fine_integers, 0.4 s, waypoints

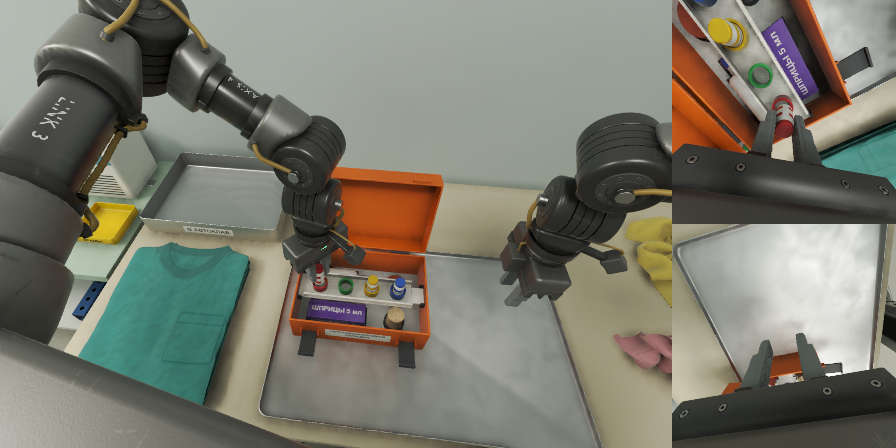R 481 -182 176, 0 0 -100, -98 -19 0, 31. L 443 162 127, 0 0 -100, -83 56 0, 21. Base. Camera 124 24 688, 61 19 -77, 30 -95 0
48050,-18154,17638,-24241,19963,-72,3094,44297,16173,12656,14687,-27765,11,2100,0,0,0

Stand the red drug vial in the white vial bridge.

48030,-18194,17630,-24240,19961,-69,3094,44380,16112,12516,14725,-27804,29,1801,1,0,1
